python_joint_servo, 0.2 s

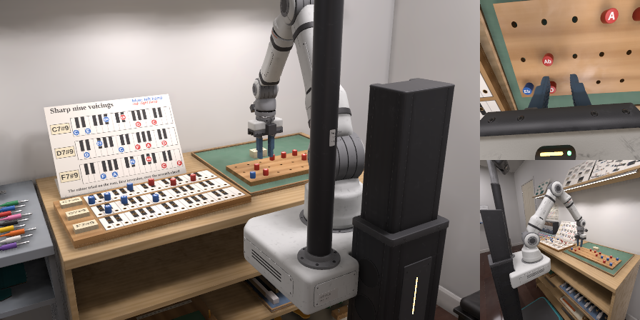R joints 11 26 114 1 40 -12, 526 -89 84, -1 1 -100, 1 -100 -1, 31. Torso joints 495. Base. Camera -757 701 586, 83 -45 -33, -48 -88 -2
arm.servo_j([0.193, 0.457, 1.990, 0.010, 0.707, -0.207])
arm.gripper.move(0.031)
torso.move(0.495)
base.move(0.000, 0.000, 0.000)

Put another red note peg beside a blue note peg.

arm.servo_j([0.292, 0.489, 1.932, 0.002, 0.724, -0.290])
base.move(0.000, 0.000, -0.001)
